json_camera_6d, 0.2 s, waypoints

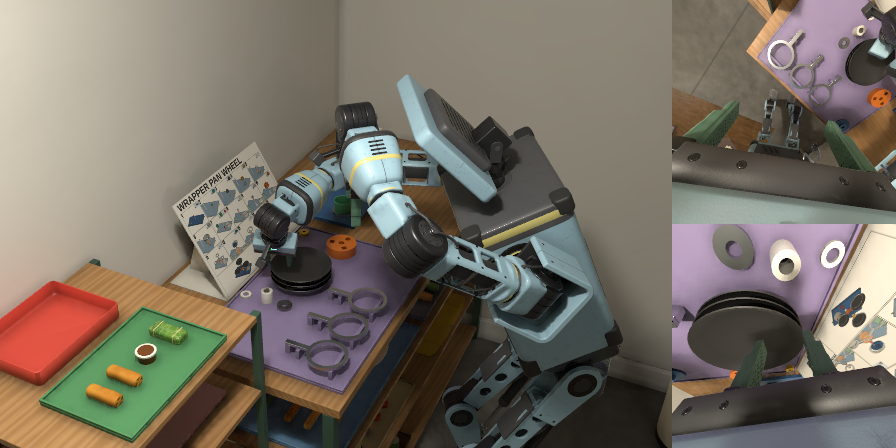R -155 99 2206, 2 51 86, -99 -10 9, 48. L 38 -38 1785, -1 84 54, -7 -54 84, 110. Base. Camera 2193, 0 -84 -54
{"right": {"position": [-0.155, 0.099, 2.206], "rotation": [-0.131, 0.853, -0.505, -0.991, -0.101, 0.085], "gripper": 0.048}, "left": {"position": [0.038, -0.038, 1.785], "rotation": [-0.997, 0.032, -0.063, -0.070, -0.537, 0.840], "gripper": 0.110}, "base": [0.000, 0.000, 0.000]}

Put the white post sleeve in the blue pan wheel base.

{"right": {"position": [-0.179, 0.126, 2.174], "rotation": [0.005, 0.868, -0.496, -1.000, -0.005, -0.019], "gripper": 0.048}, "left": {"position": [0.039, -0.038, 1.785], "rotation": [-0.997, 0.031, -0.064, -0.071, -0.538, 0.840], "gripper": 0.110}, "base": [0.000, 0.000, 0.000]}
